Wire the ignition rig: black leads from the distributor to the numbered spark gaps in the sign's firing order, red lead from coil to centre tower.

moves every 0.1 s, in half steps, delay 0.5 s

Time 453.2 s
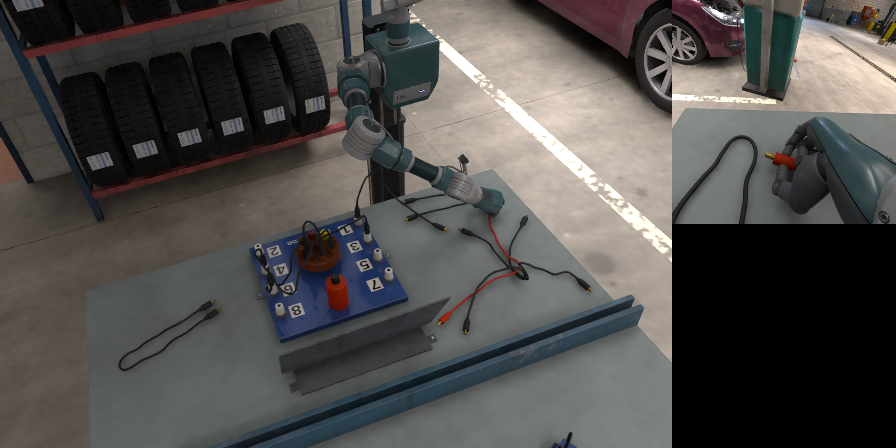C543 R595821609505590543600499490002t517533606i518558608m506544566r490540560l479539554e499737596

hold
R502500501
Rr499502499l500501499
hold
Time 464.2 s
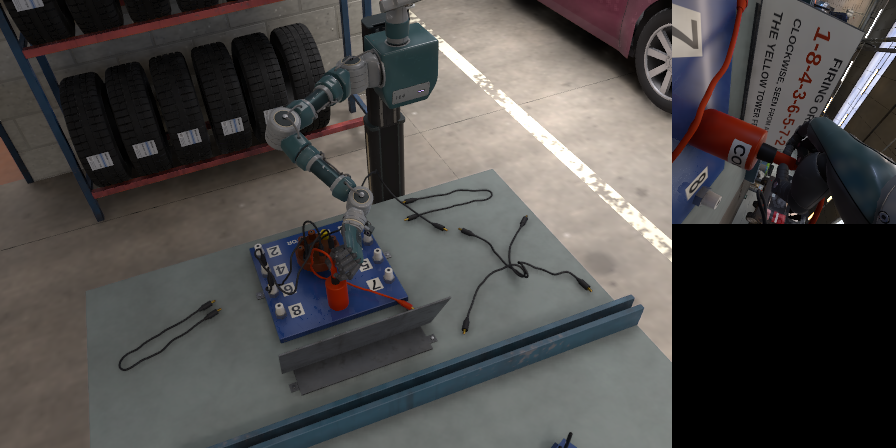C543 R472788514423538449555500417003t518534605i518559608m506545563r490543556l478542551e441737613

R500502500t499499500i496501500
R500500500t500498500i499501499
Rt500497500i499502499
Rt500494500i499507499m500499502r500499501l500499501
Rt499492501i499507499m500499505r500499502
Rm500498507r500498506l501498505
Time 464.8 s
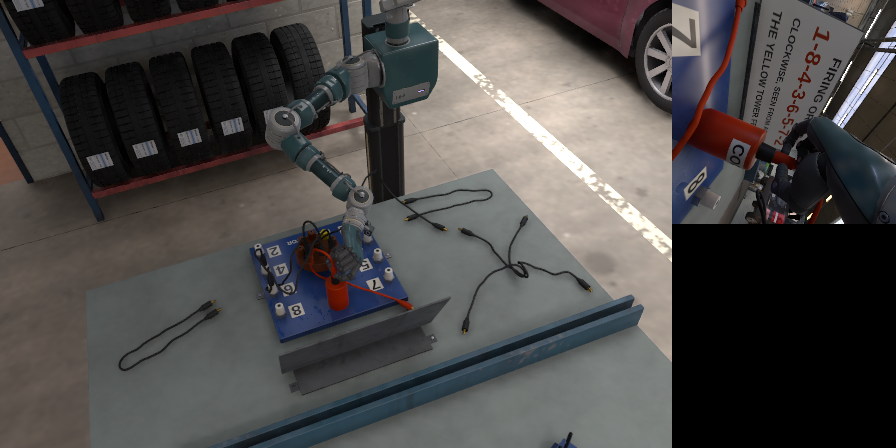C543 R472788514423538449555499417004t519534605i520560609m506545563r490543556l478542551e441737613

Rt499499501i500501500m500499507r500499504l501499503
Rt500502501m500500506r500497504l501499506
Rm500500503r500499505
Rm500500504l500499504
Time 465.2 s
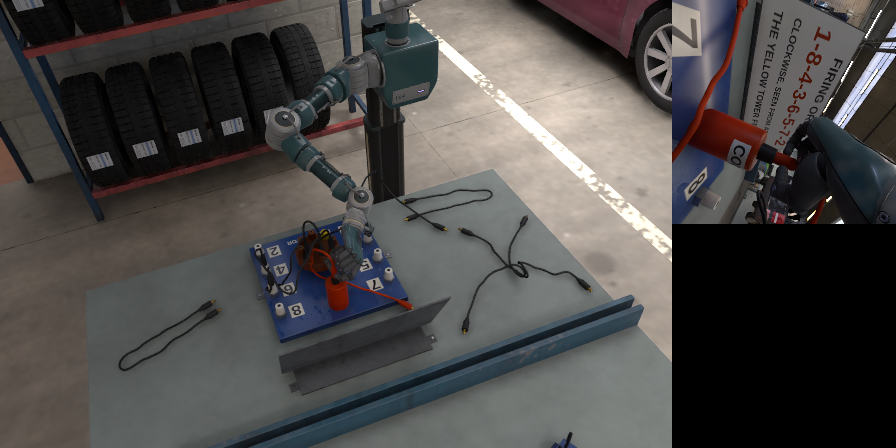C543 R472788514423538449555500417009t518530605i518563608m506545563r490543556l478542551e442737613

Rm500501504l500500502
Rm500501505r500500502
Rr500500501l501500501
Rm500501504
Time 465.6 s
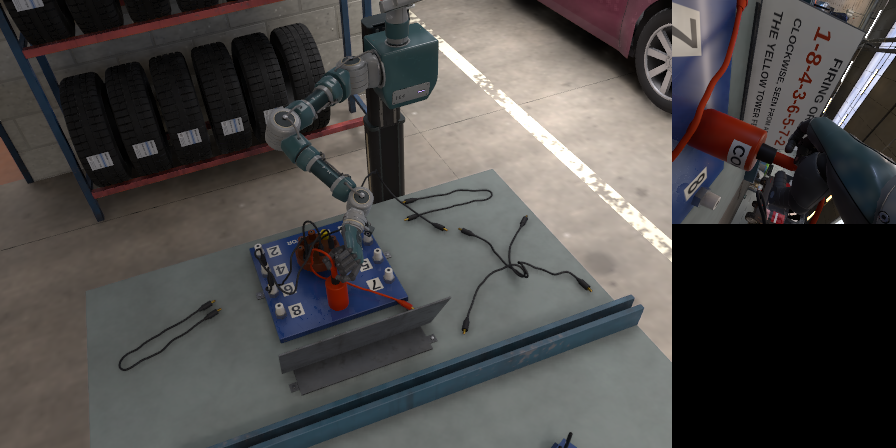C543 R472788514423537449555500417015t517525606i517567607m506543571r490541561l478540555e441737613

Rm500501504
R508498506e505494495
R525492516
R551490520501502498500
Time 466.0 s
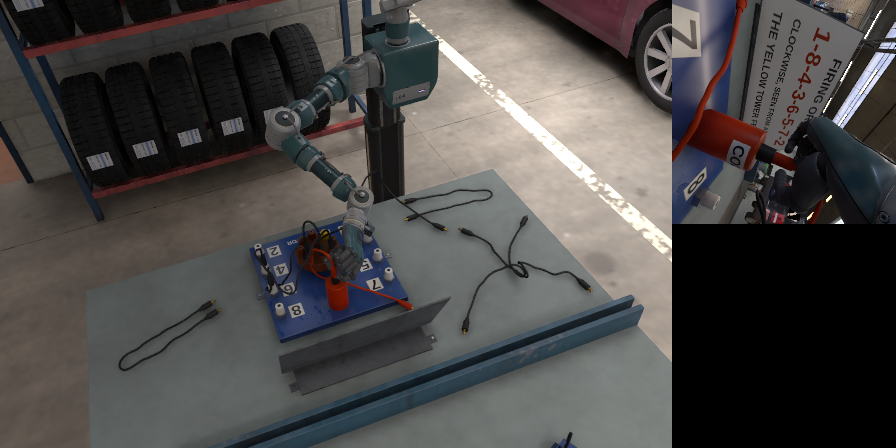C543 R472788514423537448555499417013t518527607i517567607m506543573r490540566l478539559e442737613

R571494519501508489500m500500498
R577506509504514483500
R565516498506520476500
R551516491507524471500m500500499e554506470
R543514489506526467500e549502475
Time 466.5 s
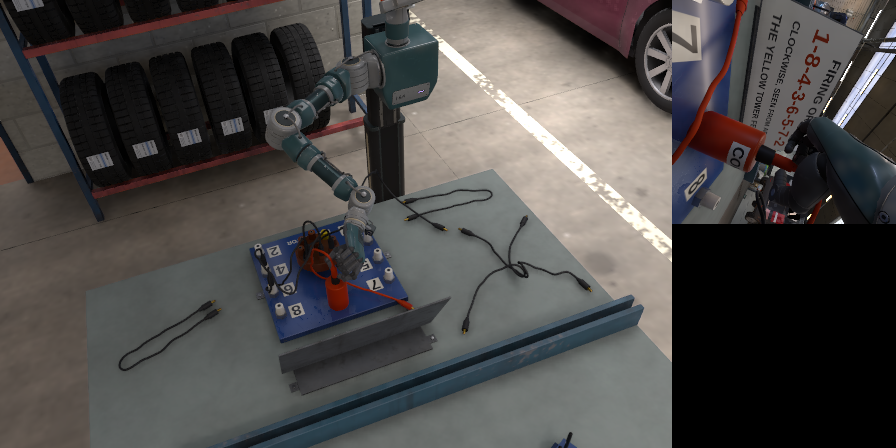C543 R474788515423537449555499417014t518527607i517567608m506544577r490540566l479539560e442736613

R537514491506524467500
R533514492507524469500
R531512492507524469500
R529508491507524469500
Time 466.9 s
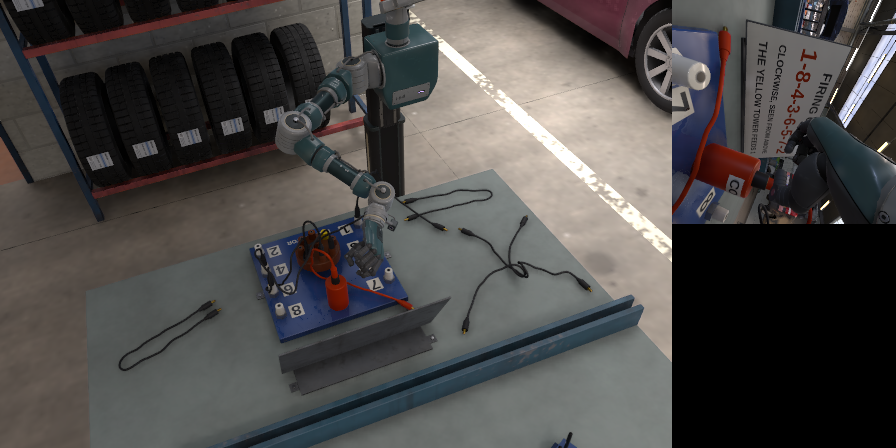C543 R487789517423547456548496412014t518527607i517567608m506544575r490540566l479539560e451737607

R527510493506524467500
R525510494507524469500
R525508494507524469500
R524508496509524469500
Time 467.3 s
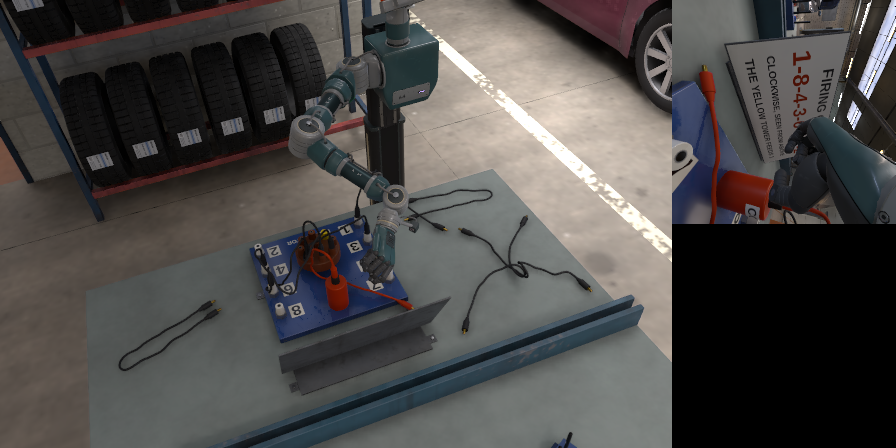C543 R495793515430565472531492405014t518527607i517567608m506544575r490540566l479539560e460738603

R522508498509524469500
R520508499507524469500
R522510498507524469500
R522510498507524469500
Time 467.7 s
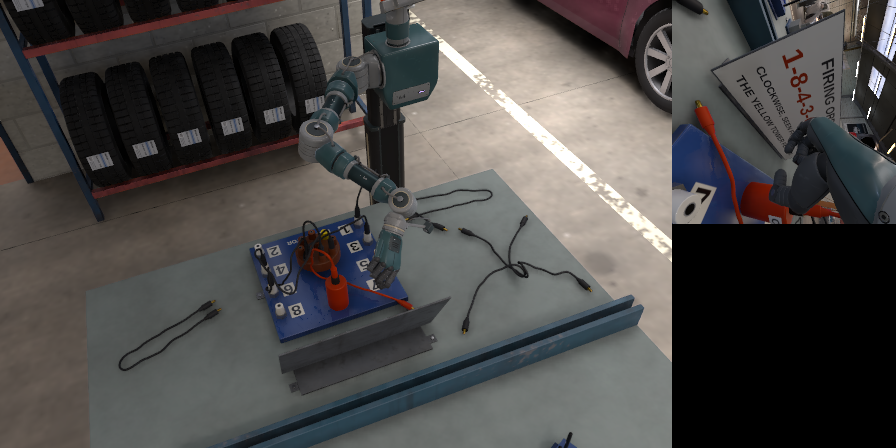C543 R501796513442581487512492401014t518527607i517567608m506544575r490540566l479539560e466740600

R522510498507524469500e527504491
R523508500507526469500
R521508503507526471500
R521508503509524471500
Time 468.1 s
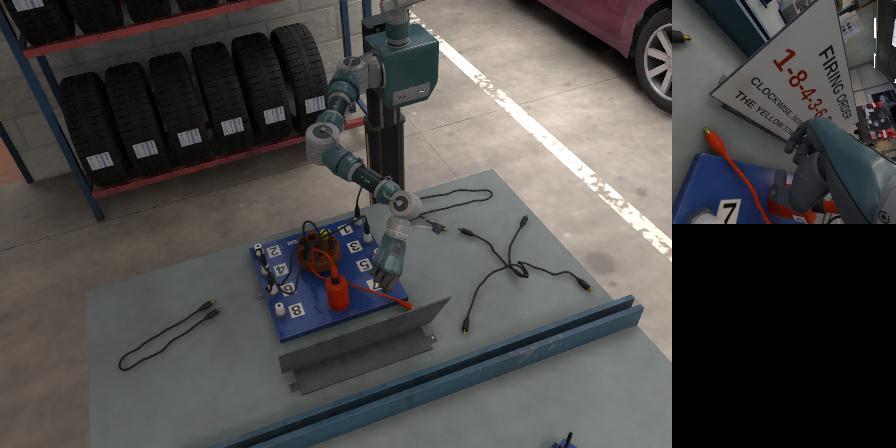C543 R506799513460592500494497400014t518527607i517567608m506544575r490540566l479539560e471742599

R521510503509524469500
R521510503507526469500
R522514505507526471500
R519516503507526471500
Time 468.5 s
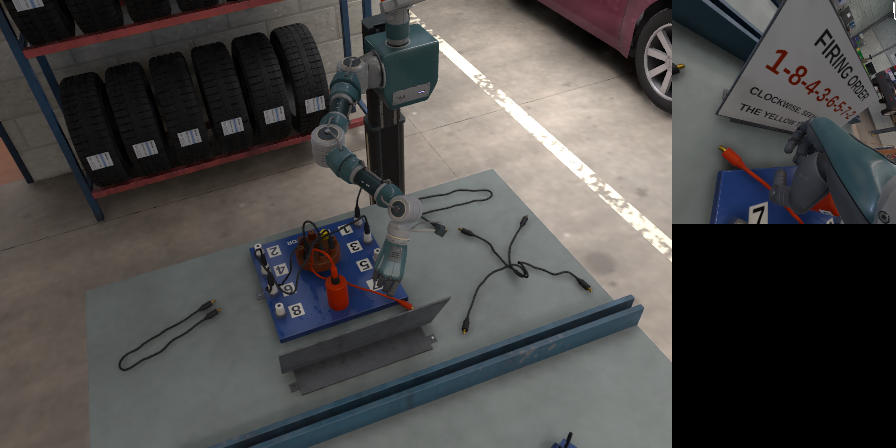C543 R511802512482598510477506403014t518527607i517567608m506544575r490540566l479539560e475743598

R517526504508524473500
R513540503506520476500
R511548503504514483500
R507546502
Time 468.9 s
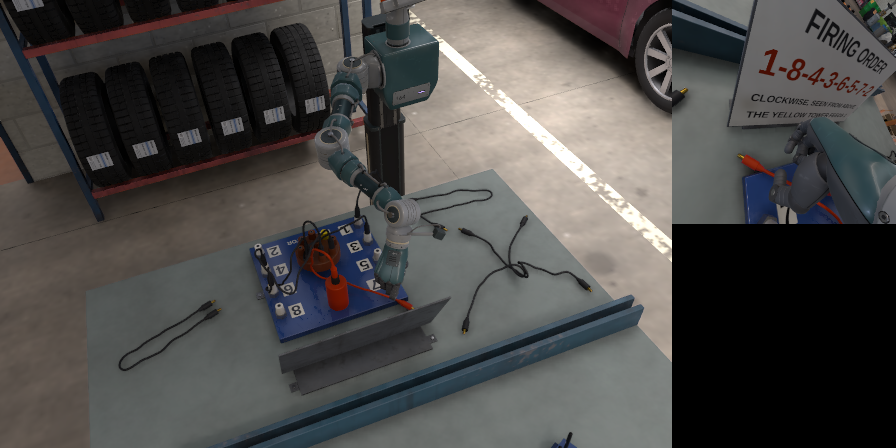C543 R516804512505598517463518409014t518527607i517567608m506544575r490540566l479539560e478746598

R505532505
hold
hold
hold
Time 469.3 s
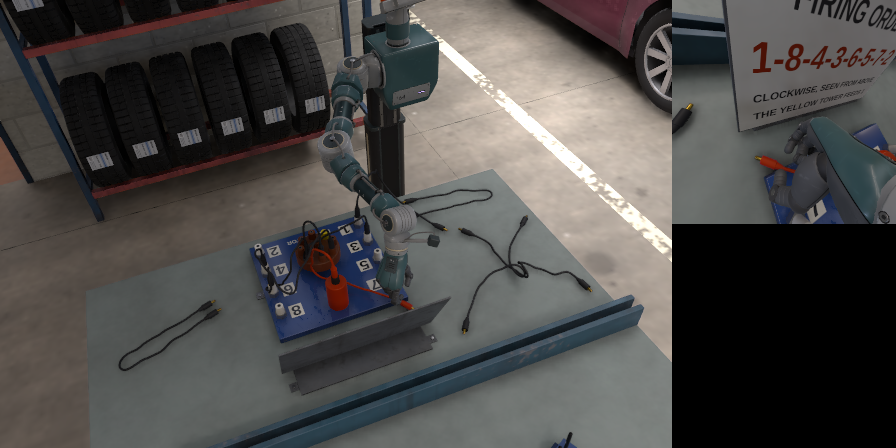C543 R521809512526594520453530417014t518527607i517567608m506544575r490540566l479539560e480750598

hold
hold
hold
R501500504496502501500
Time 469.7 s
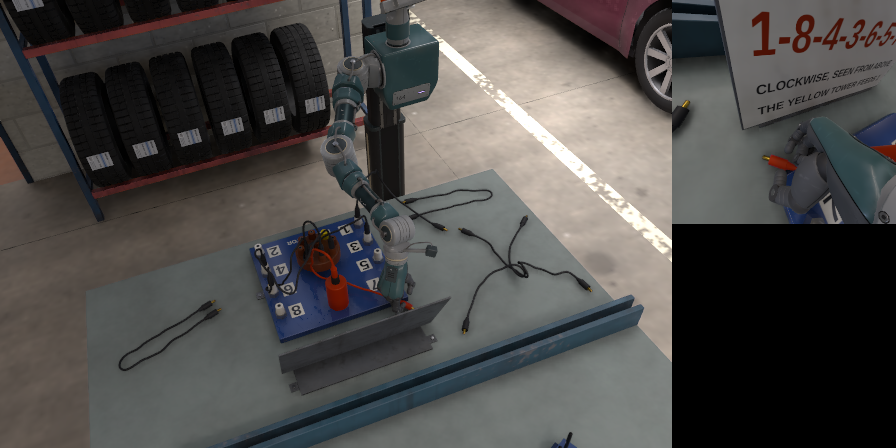C543 R522817512530593519452533419014t518527607i517567608m506544575r490540566l479539560e481753598

R501502504493502504500
R501506504487504507500
R503506503482506511500
R503510505478506512500
R503510505476506512500e486502503
R504512507476506512500
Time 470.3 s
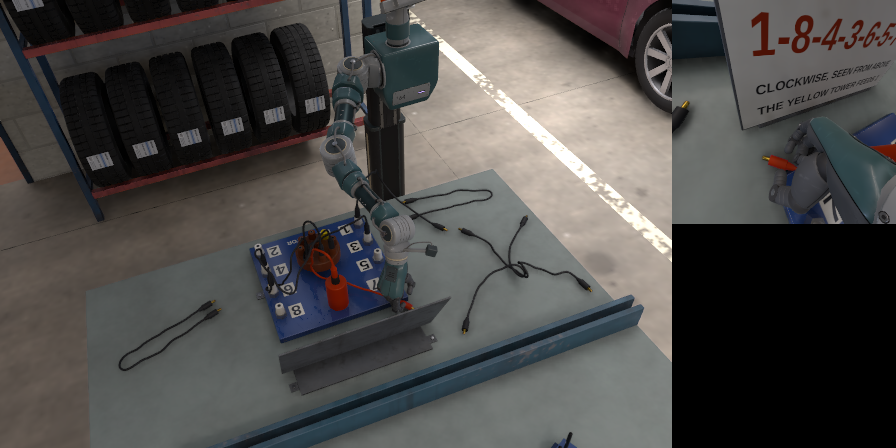C543 R522817512530594518451531419014t518527607i517567608m506544575r490540566l479539560e481753599

R506508507480506511500
R503508505485504508500
R501506504489504507500
R501516504
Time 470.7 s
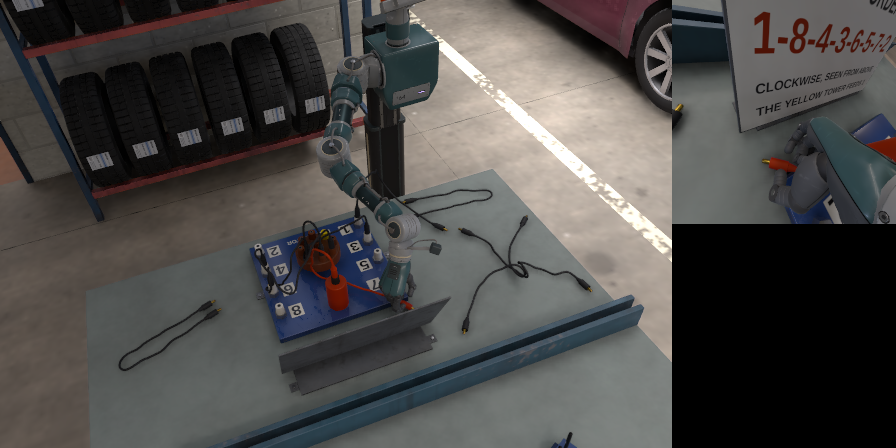C543 R522819512523597505446517418014t518527607i517567608m506544575r490540566l479539560e478754599

R503522503
R501524504
R501516504
R503514503
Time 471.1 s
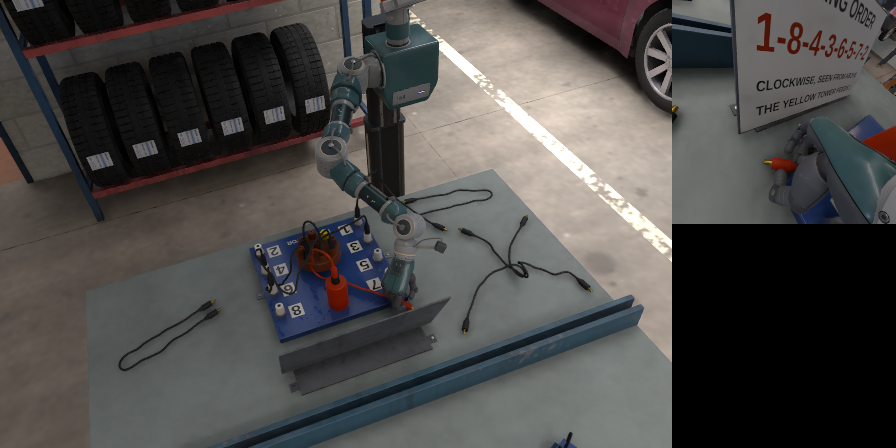C543 R522821512516598492442503418014t518527607i517567608m506544575r490540566l479539560e476755600

Rt500503499i500497500
Rt500505499i500495500
Rt500505500
Ri501495500m500500502
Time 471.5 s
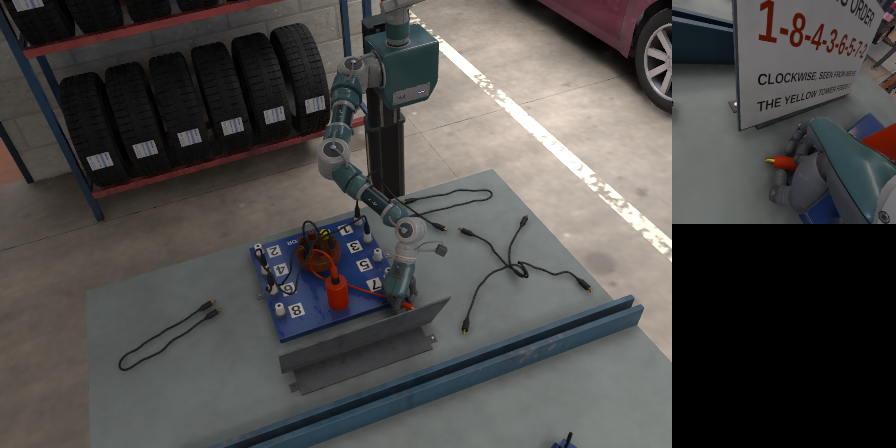C543 R522824512515598490441501419014t518527607i517567608m506544573r490540566l479539560e477757600

Rt500498500i501495500
Rt500497500i501495500
Ri500495500
Rt500503499i500497499
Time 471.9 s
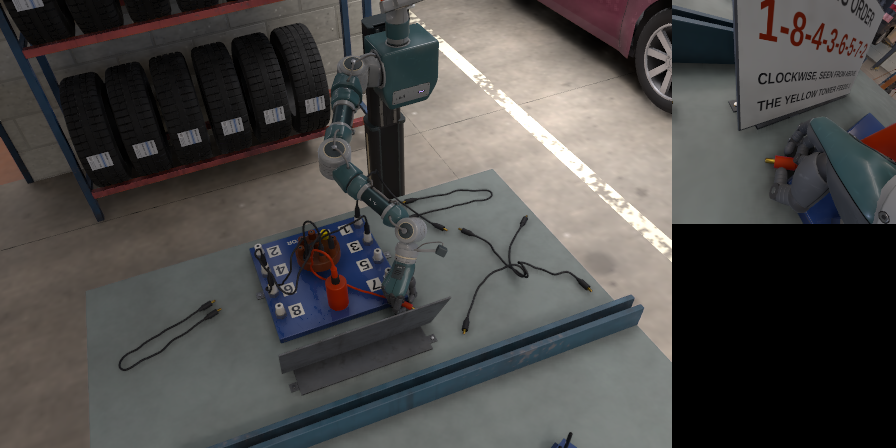C543 R522824512514598490441500419009t518530606i518564608m506544572r490540565l479539560e478757600

Rt501511496i502491495m500500499r500501499l500500498
Rt502518492i503486490m500500497r500500497l500500497
R503510505t502519491i503484490r500500497
R503504505m500500497r500500497l501500497
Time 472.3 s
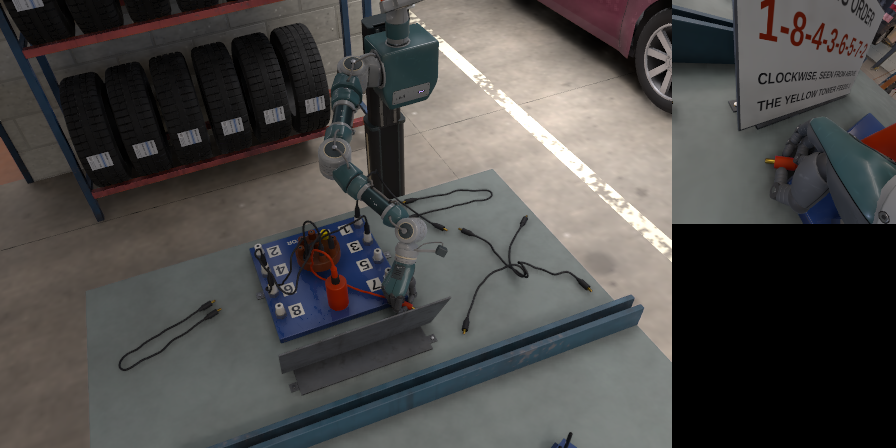C543 R522824512514598490441500419007t518529606i519559608m507544572r490540565l479539560e478757600

R503494505i502483490m500500497r500500497
R501480506t501518490i503482489m500500497l501501498
R501464506m500500497r500500497l500500498
R501446506
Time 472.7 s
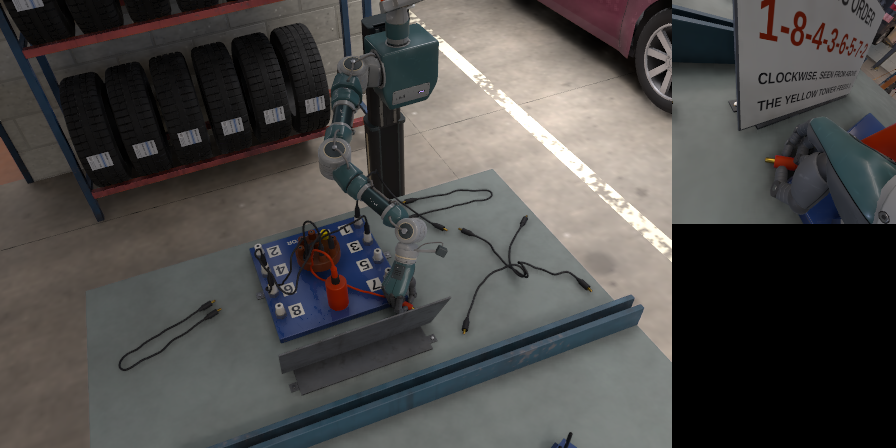C543 R522824512514598490441500419005t518531606i519558608m507544570r490540563l479539558e478757600

R499440504t500515492i503486491m500500497r500501497l500500498e489468497
R499444502t499510495i502490495m500500497l500501498e493472496
R500452500t499509495i502491495m500501498e497478497
R502470501m500501499r500501499l500501498
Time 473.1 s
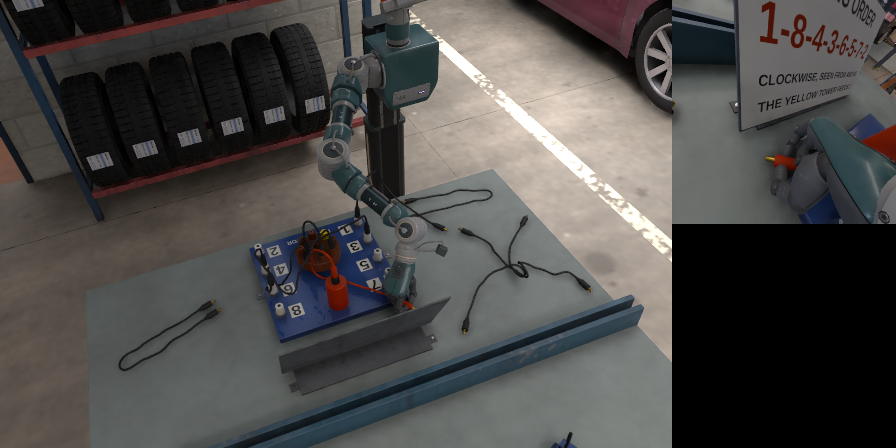C543 R522823512515598491442501419004t519532607i519558608m507544567r490540560l479540555e477757600

Rl500501499
hold
Rr499501499
hold
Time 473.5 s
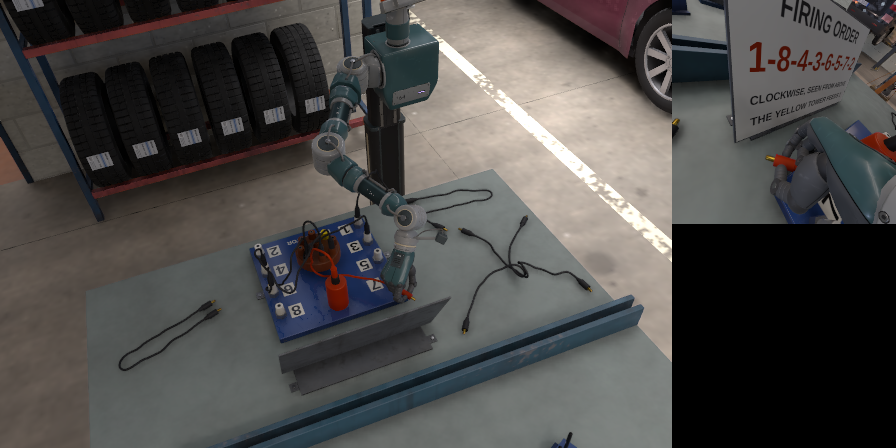C543 R522812512515598490442501419004t519532607i518558608m507544563r490541557l478540552e474751599

R498488509
R490470517500498500500
R482452527499490502500
R476448535495478503500
R472450542493468506500
R470452543492462508500
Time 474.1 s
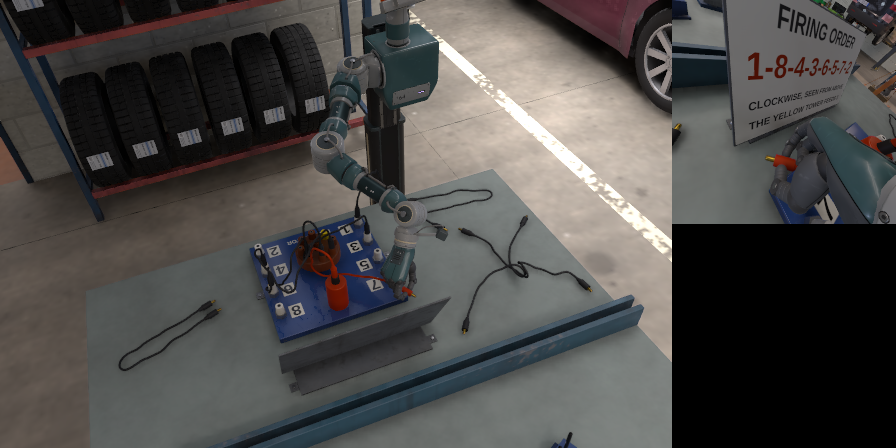C543 R522809512515598490442501419004t519532607i519558609m507545563r490542556l478541551e474750599

R472454542492460508500t500510495i501490494r500501500
R472460542490460509500t500509496i501490495
R473466540488462511500
R473468538486462512500t500509495
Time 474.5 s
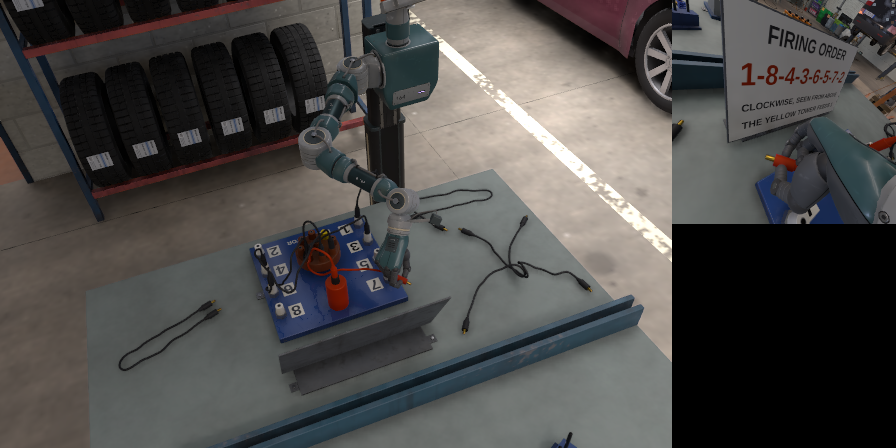C543 R518801517514598489450498414004t519532607i519558609m507545563r490542556l478541551e465747601

R474470536486464512500e446482539
R473474534486464512500
R477478531485464514500
R477480531483466515500
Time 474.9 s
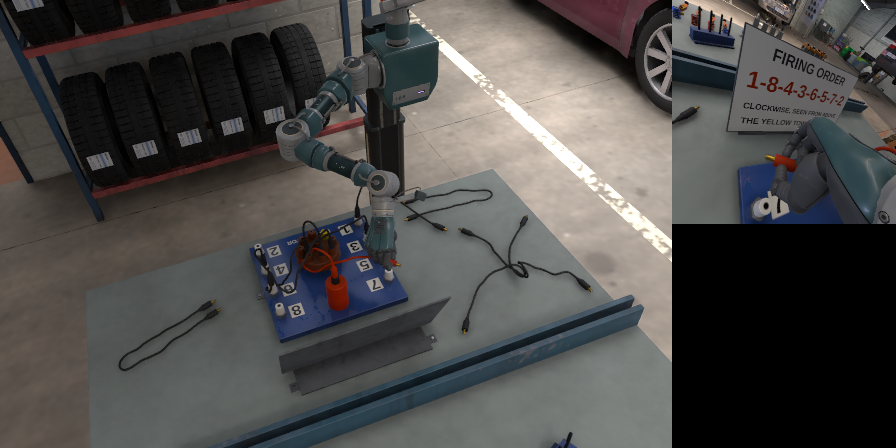C543 R511792525511598486475489404004t519532607i518558609m507545563r490543556l478541551e449743608

R476482529481466515500
R476484529481468515500
R476486529481468515500
R478488528479468516500
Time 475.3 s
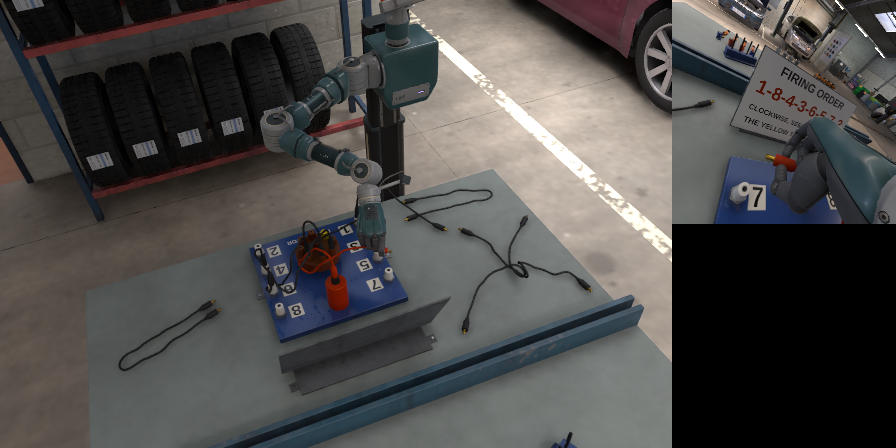C543 R506786531507597478502478402004t519532607i518558609m507545563r490543556l478541551e438740617

R478490526478468518500
R477490524478470518500
R475490525478470518500
R475492525478470518500
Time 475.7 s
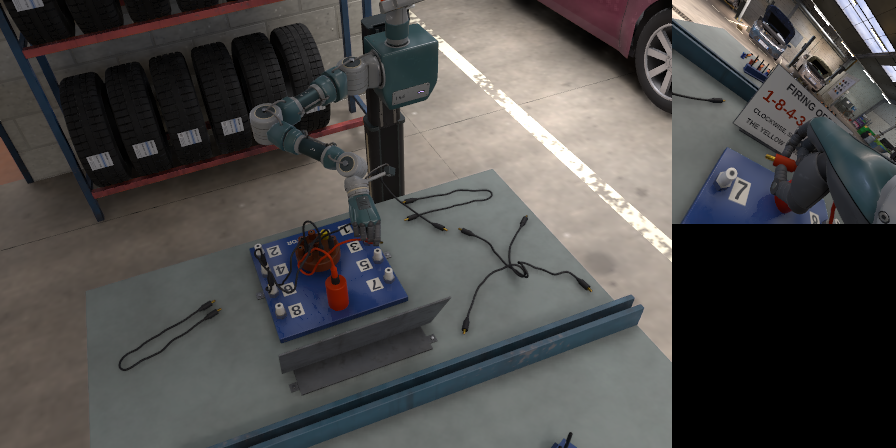C543 R501783536503594467527467409004t519532607i518558609m507545563r490543556l478541551e429739625

R475494525478472518500
R477494524477472516500
R475496523475472517500
R473496523476472519500
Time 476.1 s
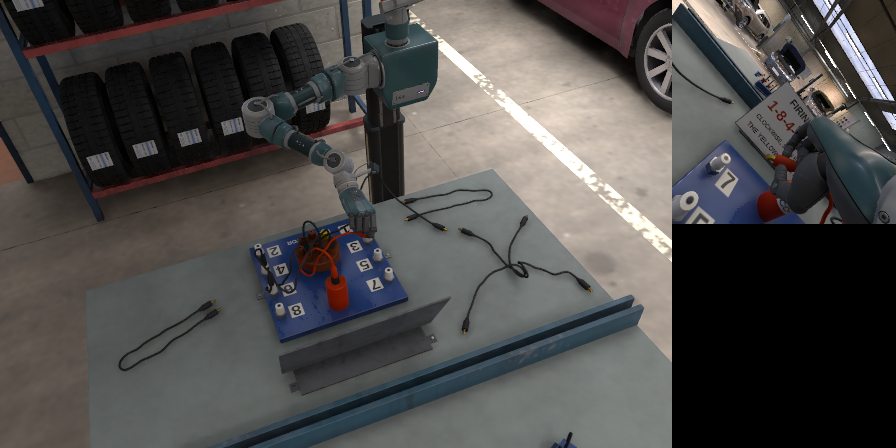C543 R495781540500588453549459423004t519532607i518558609m507545563r490543556l478541551e422738634

R473498523476472519500
R473498523476472519500
R471500522476472519500t500510495i502489494
R471500522476472519500t500512493i503487492
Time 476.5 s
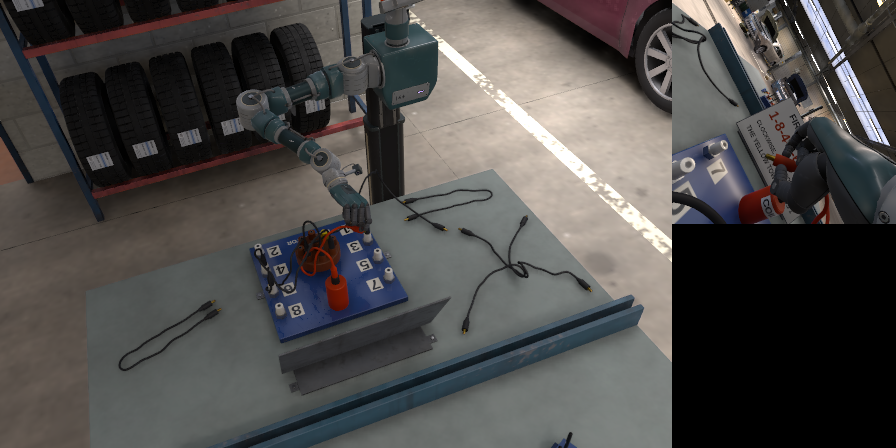C543 R490779544500580439568456442004t519532607i518558609m507545563r490543556l478541551e417737643

R469500522478472518500t500514492i503486491
R469502524478472518500t500516491i503484490
R467504525478470520500t501517490i504483489e496476524
R465502523478470518500t501518490i504482488e495478522
